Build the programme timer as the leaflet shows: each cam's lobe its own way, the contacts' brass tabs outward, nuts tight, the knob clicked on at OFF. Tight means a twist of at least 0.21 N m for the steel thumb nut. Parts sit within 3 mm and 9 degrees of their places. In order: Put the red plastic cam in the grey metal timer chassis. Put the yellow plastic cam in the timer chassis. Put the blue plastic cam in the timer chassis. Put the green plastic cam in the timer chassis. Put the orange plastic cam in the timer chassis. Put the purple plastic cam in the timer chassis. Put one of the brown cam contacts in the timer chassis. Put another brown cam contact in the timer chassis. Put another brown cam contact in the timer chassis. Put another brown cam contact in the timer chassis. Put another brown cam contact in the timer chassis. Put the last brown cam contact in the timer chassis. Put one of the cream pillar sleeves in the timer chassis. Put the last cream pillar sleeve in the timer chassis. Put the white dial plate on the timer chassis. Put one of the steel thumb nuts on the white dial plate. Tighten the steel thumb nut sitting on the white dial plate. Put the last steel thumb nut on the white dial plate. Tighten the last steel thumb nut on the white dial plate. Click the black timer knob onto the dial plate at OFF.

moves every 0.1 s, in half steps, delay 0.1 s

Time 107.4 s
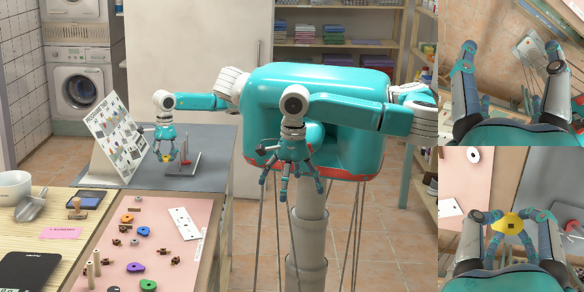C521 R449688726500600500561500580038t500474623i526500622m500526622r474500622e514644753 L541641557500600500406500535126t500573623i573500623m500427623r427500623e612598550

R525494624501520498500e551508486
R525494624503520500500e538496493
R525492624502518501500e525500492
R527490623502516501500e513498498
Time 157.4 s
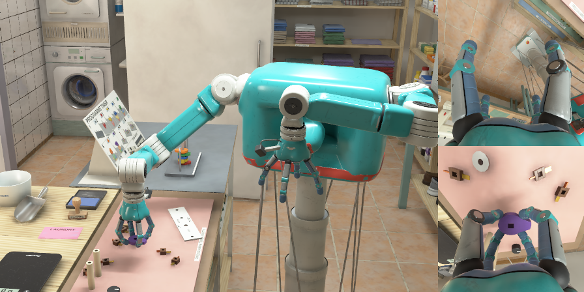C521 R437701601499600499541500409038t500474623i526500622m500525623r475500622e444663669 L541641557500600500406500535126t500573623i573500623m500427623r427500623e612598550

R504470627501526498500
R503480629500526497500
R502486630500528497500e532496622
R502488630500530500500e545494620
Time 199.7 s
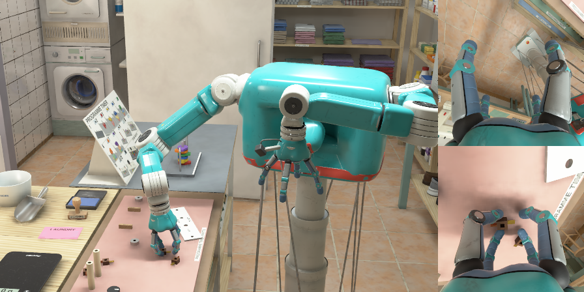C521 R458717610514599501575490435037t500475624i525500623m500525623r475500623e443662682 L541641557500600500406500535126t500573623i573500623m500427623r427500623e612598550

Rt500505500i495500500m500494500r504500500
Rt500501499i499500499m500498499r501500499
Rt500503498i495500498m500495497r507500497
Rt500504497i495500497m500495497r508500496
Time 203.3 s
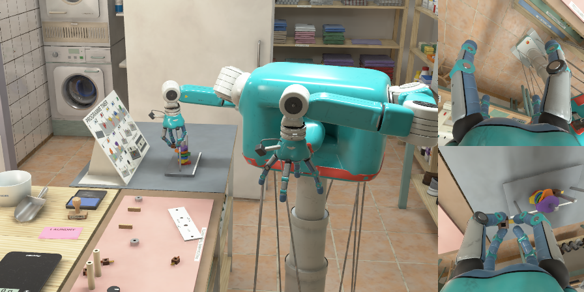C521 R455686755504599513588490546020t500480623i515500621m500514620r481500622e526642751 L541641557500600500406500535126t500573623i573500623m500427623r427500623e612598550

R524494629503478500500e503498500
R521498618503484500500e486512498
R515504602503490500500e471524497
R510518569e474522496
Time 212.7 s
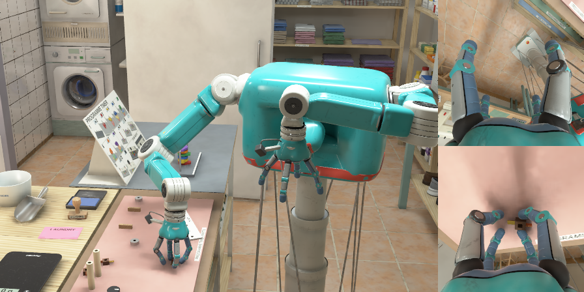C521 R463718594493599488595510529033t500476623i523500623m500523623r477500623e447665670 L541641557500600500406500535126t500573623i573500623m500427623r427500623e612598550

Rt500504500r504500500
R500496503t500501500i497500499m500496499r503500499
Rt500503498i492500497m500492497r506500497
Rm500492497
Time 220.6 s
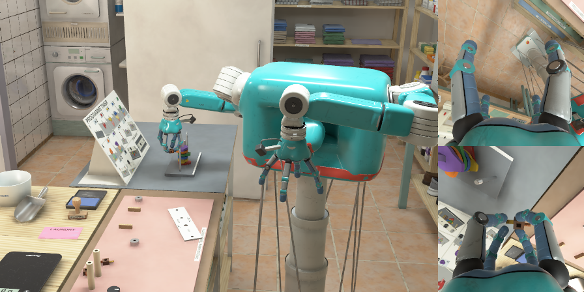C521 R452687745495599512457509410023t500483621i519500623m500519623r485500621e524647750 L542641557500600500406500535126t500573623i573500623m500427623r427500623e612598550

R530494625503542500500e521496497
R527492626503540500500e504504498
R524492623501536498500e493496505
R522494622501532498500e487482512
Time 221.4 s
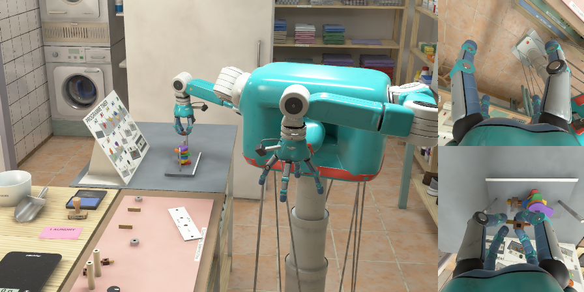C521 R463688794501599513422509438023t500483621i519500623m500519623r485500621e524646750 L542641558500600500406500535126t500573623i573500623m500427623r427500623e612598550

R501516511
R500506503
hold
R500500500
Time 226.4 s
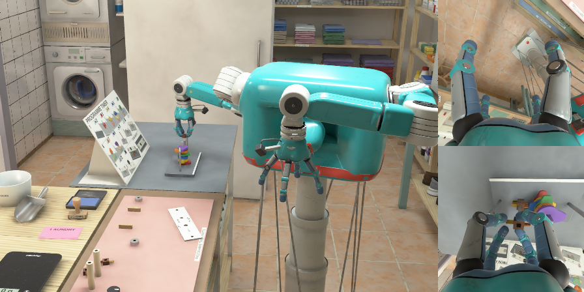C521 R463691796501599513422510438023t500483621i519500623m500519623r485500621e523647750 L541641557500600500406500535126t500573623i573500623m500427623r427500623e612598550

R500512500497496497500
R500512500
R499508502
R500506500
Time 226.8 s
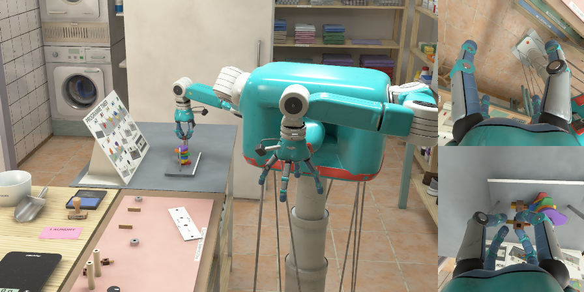C521 R463694796502599512424510436023t500483621i519500623m500519623r485500621e522647750 L541641558500600500406500535126t500573623i573500623m500427623r427500623e612598550

R500512500
R500532500
R500550500
R500548500
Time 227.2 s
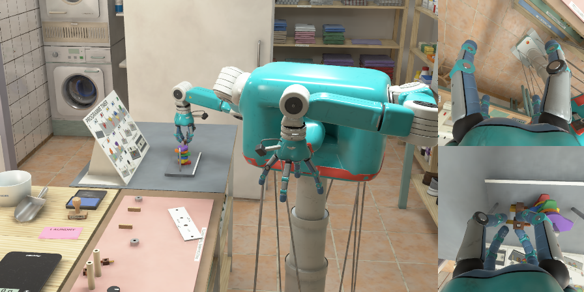C521 R463699796502599512424510436023t500483621i519500623m500519623r485500621e522649749 L542641557500600500406500535126t500573623i573500623m500427623r427500623e612598550

R500536500
R500518500
hold
hold
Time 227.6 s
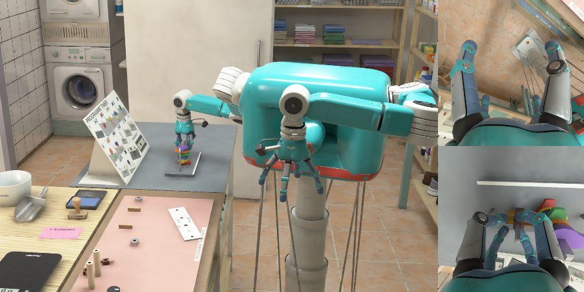C521 R463706796502599512424510436023t500483621i519500623m500519623r485500621e521652747 L541641557500600500406500535126t500573623i573500623m500427623r427500623e612598550

hold
hold
hold
hold
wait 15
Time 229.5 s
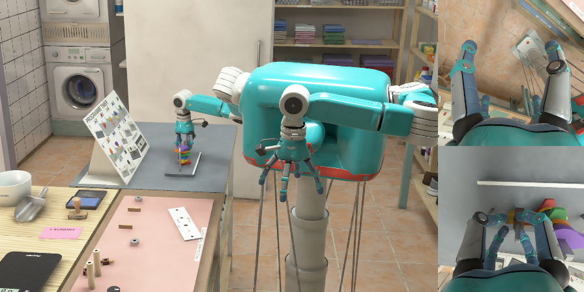C521 R463706796502599512424510436023t500483621i519500623m500519623r485500621e521652747 L541641557500600500406500535126t500573623i573500623m500427623r427500623e612598550

hold
Rt500498501i495500498m500496498r499500501
Rt500494501i502500499m500502499r492500501
Rt500489502i509500500m500509500r487500502
Rt500489501i510500500m500511500r486500502
Ri510500501m500511501
Ri505500500m500506500
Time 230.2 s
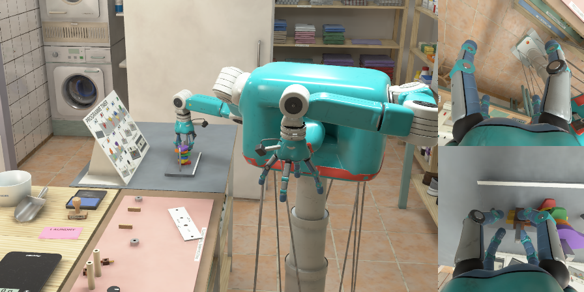C521 R463706796502599512424510436038t500473623i525500623m500525623r475500622e521652747 L541641558500600500406500535126t500573623i573500623m500427623r427500623e612598550

R500498500i502500500m500502500
hold
R500478500
R500450500
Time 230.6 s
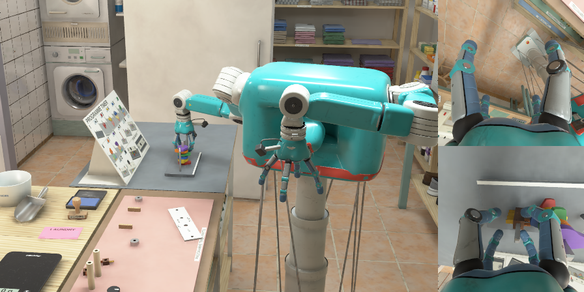C521 R463706796502599512424510436047t500470623i530500623m500531623r470500623e521652747 L541641557500600500406500535126t500573623i573500623m500427623r427500623e612598550

R499420492500498500500e508478512
R497398479500496500500i499500500r501500500
R487414447500490497500t500501499i497500499m500497499r503500499
R477454407500482497500t500504499i493500498m500493498r507500498
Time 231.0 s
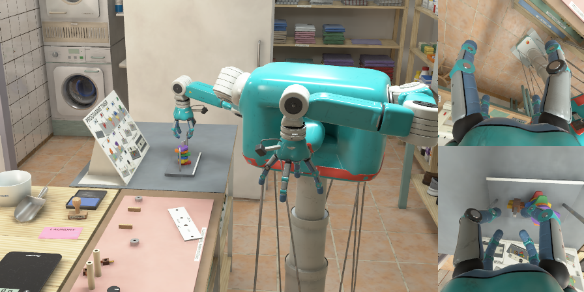C521 R462688793502599513425510434047t500470623i530500623m500531623r470500623e523647750 L541641558500600500406500535126t500573623i573500623m500427623r427500623e612598550

R472488379498476496500t500501500i498500500m500498500r502500500
R470500372498472496500t500503500i495500499m500495499r505500499e496532483
R469506373498470496500t500498501i502500501m500503501r498500501
R469506373498470496500t500502499i496500499m500497499r503500499
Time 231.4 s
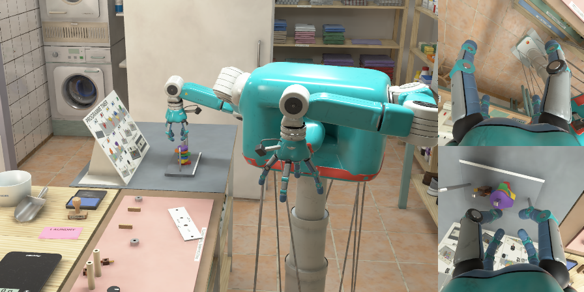C521 R456686767502599513439512421040t500472622i525500622m500526622r475500622e524650748 L541641557500600500406500535126t500573623i573500623m500427623r427500623e612598550

R469506373500468494500t500499501i503500501m500502501r497500501
R470506375498464496500r497500501e457514498
R470506375497462495500e447502507
R470506375495462493500e432488515
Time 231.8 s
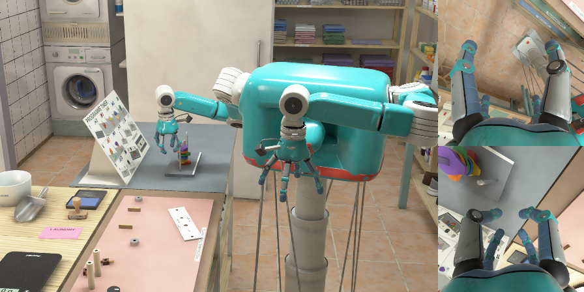C521 R449688739503599514462514409042t500472623i527500623m500527623r473500623e517655746 L541641557500600500406500535126t500573623i573500623m500427623r427500623e612598550

R469506376495462493500e416476518
R470508375497462495500e402468513
R472508376495460493500e391478499
R472506376495460493500e378480485
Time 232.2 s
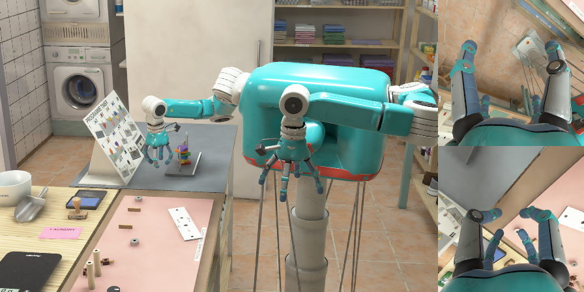C521 R442690712503599514490514401043t500471623i528500623m500527623r472500623e499650749 L541641557500600500406500535126t500573623i573500623m500427623r427500623e612598550

R470506375495460493500e369470475
R469506376494460492500e369472456
R471506377494460492500e375474440
R471506377492460493500e381470427
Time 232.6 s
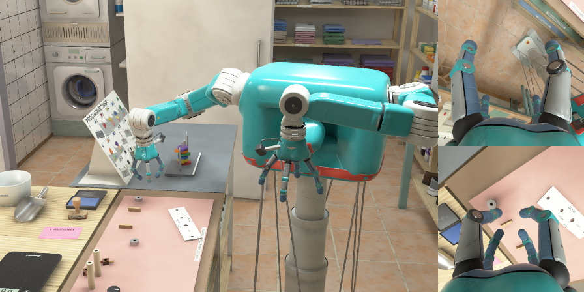C521 R435692684505599512521510403043t500471623i528500623m500528623r472500623e471645743 L541641557500600500406500535126t500573623i573500623m500427623r427500623e612598550

R469506376492460493500e390472416
R469506376492462493500
R469504376492464493500
R469504376492464493500
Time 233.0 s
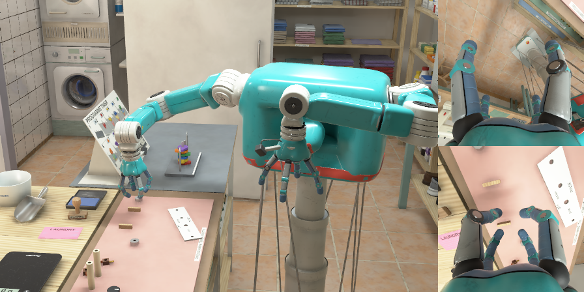C521 R429694656507599509549504413043t500471623i528500623m500528623r472500623e447640724 L541641557500600500406500535126t500573623i573500623m500427623r427500623e612598550

R469504376494464495500
R469504376493466496500
R469504373491468495500e478528378
R469506373491470495500e487526373
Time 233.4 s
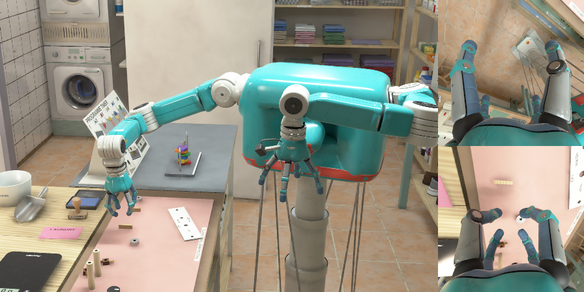C521 R422696629510599507570498429043t500471623i528500623m500528623r472500623e436644699 L541641557500600500406500535126t500573623i573500623m500427623r427500623e612598550

R469510376493472496500e496518373
R469514379493474496500
R477522401494480498500
R484532436496486499500
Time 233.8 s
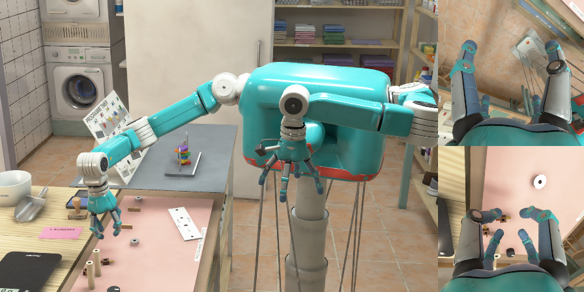C521 R416700602514599505583491445043t500471623i528500623m500528623r472500623e435648671 L541641557500600500406500535126t500573623i573500623m500427623r427500623e612598550

R492528469497492500500
R498512490
R500502500
hold
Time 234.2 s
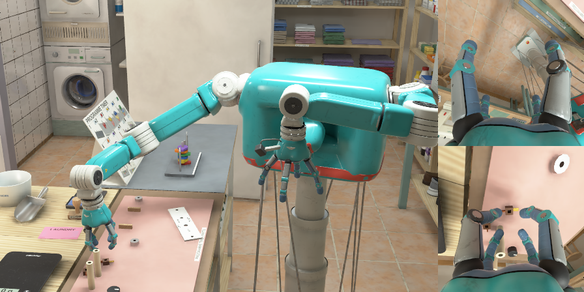C521 R414705596514599504586490449043t500471623i528500623m500528623r472500623e437649660 L541641557500600500406500535126t500573623i573500623m500427623r427500623e612598550

hold
hold
hold
R502496501
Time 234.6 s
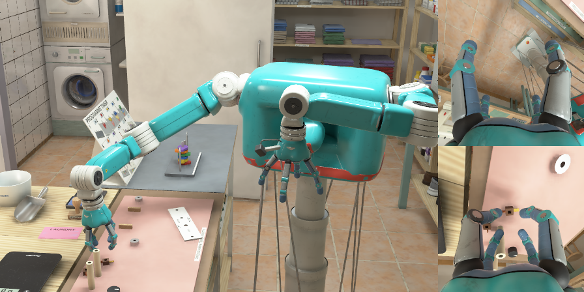C521 R414705596514599504585490449043t500471623i528500623m500528623r472500623e437649660 L541641557500600500406500535126t500573623i573500623m500427623r427500623e612598550

R502496501499500502500e510518498
Re521532494
R500496500e523534488
Re524532484
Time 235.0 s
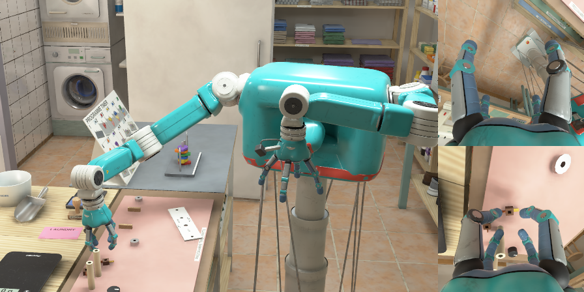C521 R414705596513599503586490449043t500471623i528500623m500528623r472500623e439652660 L541641557500600500406500535126t500573623i573500623m500427623r427500623e612598550

Re526530485
R500496503e522522487
Re512512492
hold
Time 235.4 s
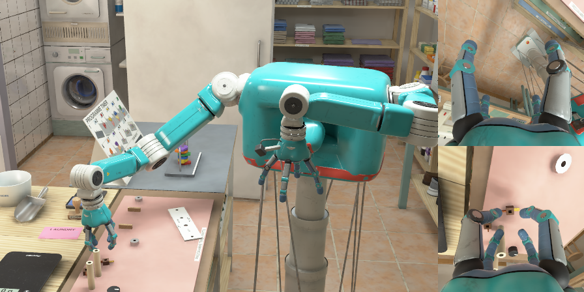C521 R414705596514599504586490449043t500471623i528500623m500528623r472500623e444658656 L541641557500600500406500535126t500573623i573500623m500427623r427500623e612598550

hold
R515510505t500501500r501500500e500504513
R526526509t500505499i495500499m500495499r506500499e500510524
R522538508t500501500i499500500m500501500r501500500
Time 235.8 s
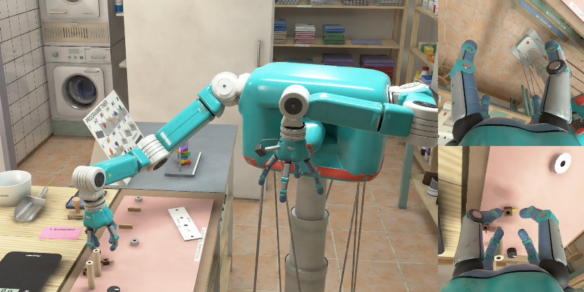C521 R416707597513599504586490449042t500472623i528500623m500527623r472500623e444659657 L541641557500600500406500535126t500573623i573500623m500427623r427500623e612598550

R512544505498498499500t500504499i494500499m500495499r506500499
R509536502t500499500i501500500m500501500r498500500
R506524502m500501500
R502510501m500502501
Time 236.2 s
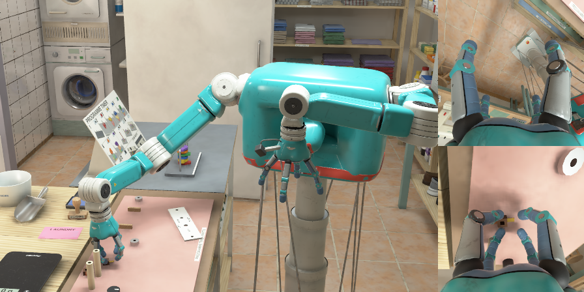C521 R419716597514599504586490450037t500475623i525500622m500525622r475500623e446662659 L541641557500600500406500535126t500573623i573500623m500427623r427500623e612598550

R502502501t500503501i497500501m500497501r504500501
Rt500504500m500491500r504500500
Rt500505500i496500500m500495500r505500500
Rt500506500i494500500m500495500r506500500
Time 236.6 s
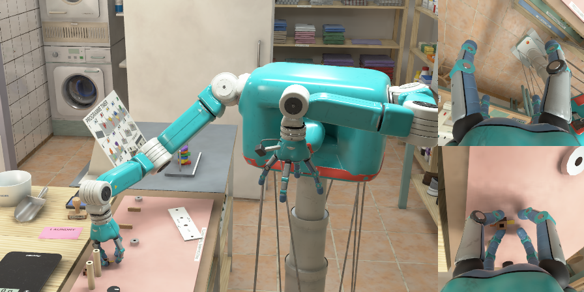C521 R419717597514599504586490450032t500477623i524500623m500522623r477500623e446662659 L541641557500600500406500535126t500573623i573500623m500427623r427500623e612598550

Ri495500500m500497500
Rt500503499i495500498m500495498r505500498
Rt500503498i494500497m500493497r507500497
hold
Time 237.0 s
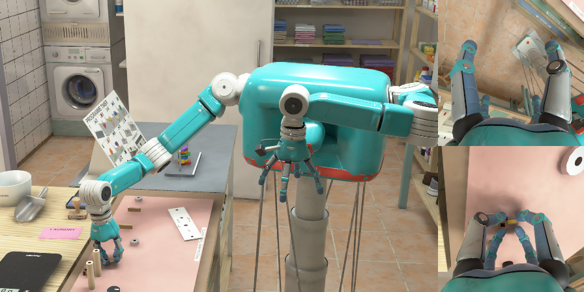C521 R419717597514599503586490450024t500480623i518500622m500517622r480500623e446662659 L541641557500600500406500535126t500573623i573500623m500427623r427500623e612598550

R500492503t500506498i495500499m500494499r507500498
R500484503
R500476503
R500462506
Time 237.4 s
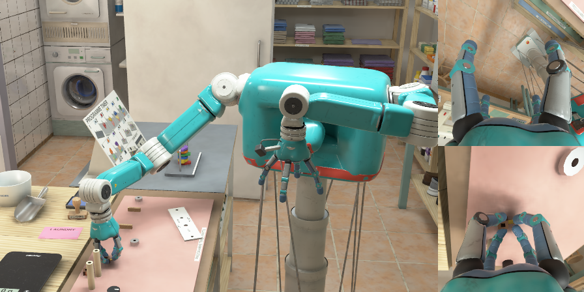C521 R419716598514599503586490450017t500481623i513500621m500511621r481500623e446662660 L541641557500600500406500535126t500573623i573500623m500427623r427500623e612598550

R504446517500498500500e482484524
R511432546500492500500e462466563
R519428579500486500500e448444600
R525440606501484498500t500503499i501500500m500501500e454434624
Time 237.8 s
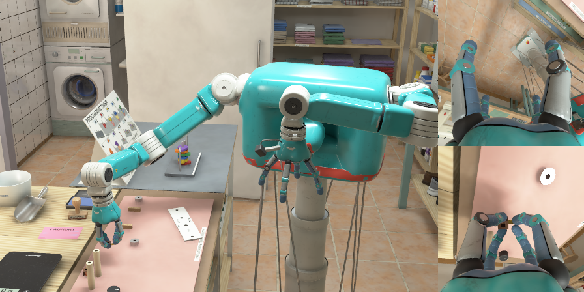C521 R420704604513599504588490453016t500481623i512500621m500510621r480500623e441658666 L541641557500600500406500535126t500573623i573500623m500427623r427500623e612598550

R530458618501482498500m500502500e476444627
R534472624500480497500r506500497e497458626
R532480625500478497500e512462624
R528484627501478498500t500504498e522458622
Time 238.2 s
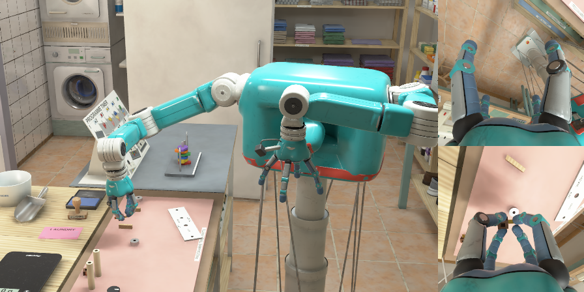C521 R426696629512599505594490466018t500481623i513500621m500512621r481500623e436646693 L541641557500600500406500535126t500573623i573500623m500427623r427500623e612598550

R530488625501476498500t500505498i499500500m500499500r507500498e532456617
R530488625501476498500e544460614
R530488625501476498500e557464609
R531490624501476498500r507500497
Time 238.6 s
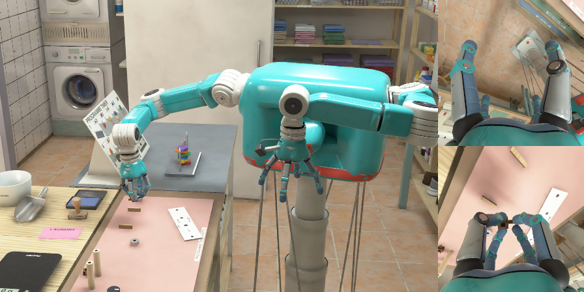C521 R432693656511599508598490483017t500481623i513500621m500511621r481500623e442637720 L541641557500600500406500535126t500573623i573500623m500427623r427500623e612598550

R528490624500474500500e584480598
R528490624500474500500e595478595
R530488625502474501500t500504498i501500500m500501500r506500497e607486584
R528488624502474501500e620500571
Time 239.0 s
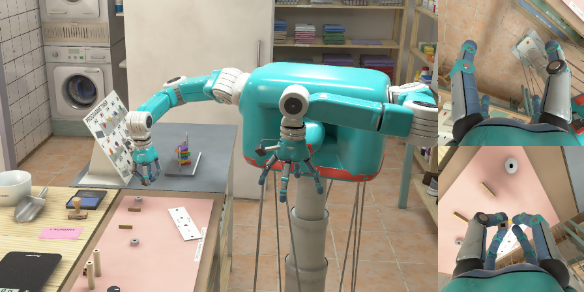C521 R438692684510599509599490503017t500481623i512500621m500511621r481500623e460632742 L541641557500600500406500535126t500573623i573500623m500427623r427500623e612598550

R527488623502474501500r506500498e633524553
R527490623503472500500m500499500r507500498e635526539
R529490623503472500500i499500500e630520524
R528490624502474501500r507500497e626518510
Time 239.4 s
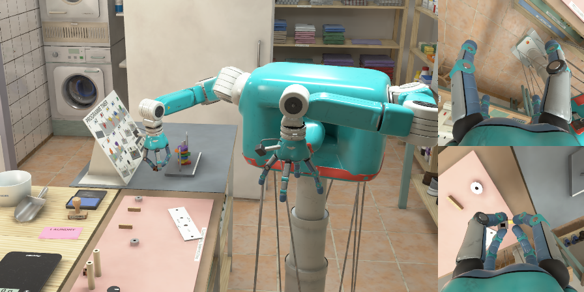C521 R444690711507599511597490522017t500481623i513500621m500512621r481500623e489635755 L541641557500600500406500535126t500573623i573500623m500427623r427500623e612598550

R527490623500474500500e616526497
R527490623501474498500e598528487
R527490623503476500500e584524482
R527488623503476500500e568518482
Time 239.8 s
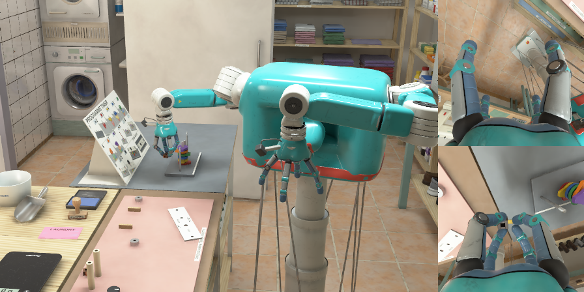C521 R450688738505599512591490540017t500481623i512500621m500511621r481500623e514640755 L541641557500600500406500535126t500573623i573500623m500427623r427500623e612598550

R528488624503478500500e551512483
R527490626501478498500e536506489
R527490626500480500500e524502494
R527490626502482501500e513500498
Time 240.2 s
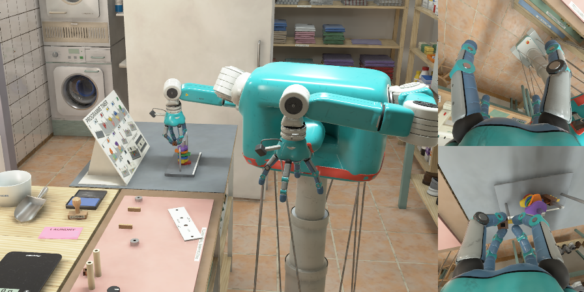C521 R457686765503599513584490554017t500481623i512500621m500511621r481500623e526642751 L541641557500600500406500535126t500573623i573500623m500427623r427500623e612598550

R527492623503484500500e501500498
R523502609503488500500e487514497
R518512589e477528493
R512522557501496498500e480524493
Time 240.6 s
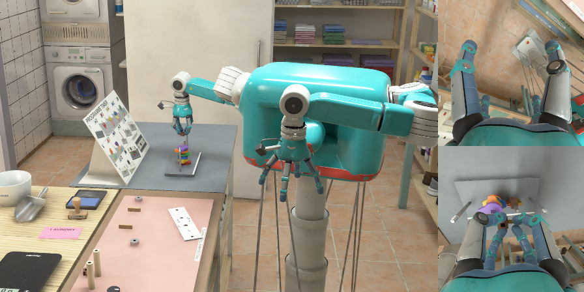C521 R462686788501599513579491561017t500481623i512500621m500511621r481500623e526643751 L542641557500600500406500535126t500573623i573500623m500427623r427500623e612598550

R505524528e488514495
R501516511
R500508503
hold
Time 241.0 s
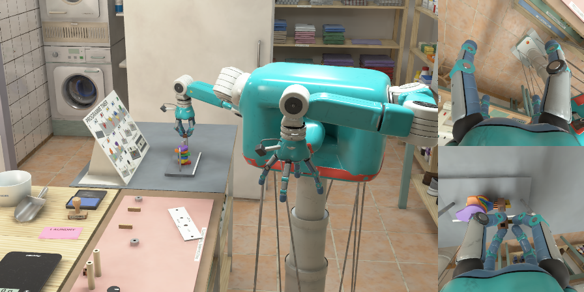C521 R464691796502599514577490562017t500481623i512500621m500511621r481500623e523647750 L541641557500600500406500535126t500573623i573500623m500427623r427500623e612598550

hold
hold
R500498500r507499498
Rr507499498
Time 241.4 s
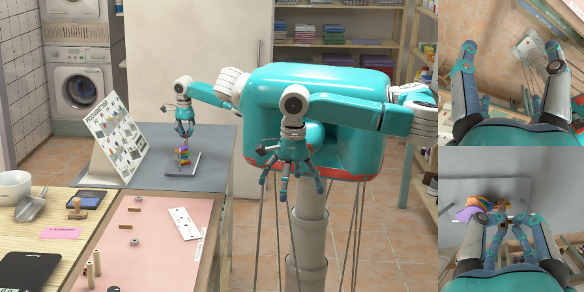C521 R463691796502599514577490562017t500481623i512500621m500511621r481500623e523647750 L541641557500600500406500535126t500573623i573500623m500427623r427500623e612598550

Rr507499498
Rt500505498r507499497
Rr507499497
Rr507498497
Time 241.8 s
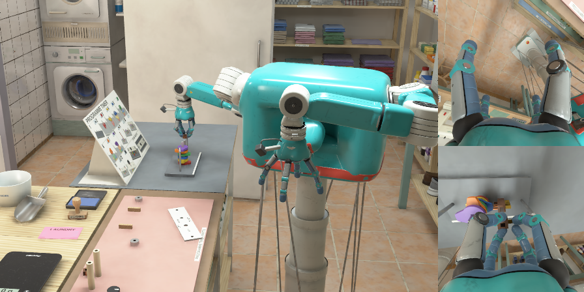C521 R463691796502599514577490562017t500481623i512500621m500511621r481500623e523647750 L541641557500600500406500535126t500573623i573500623m500427623r427500623e612598550

Rr507498497
Rr507498497
Rr507498497
Rr507498497
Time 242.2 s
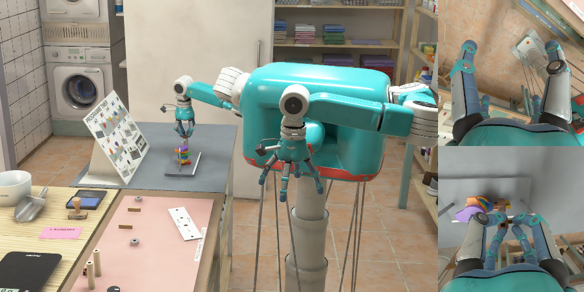C521 R463691796502599514577490562017t500481623i512500621m500511621r481500623e523647750 L541641557500600500406500535126t500573623i573500623m500427623r427500623e612598550

Rr507498497
R500502500497502500500r507498497
R499508502493504499500r506498497
R499510502r506498497
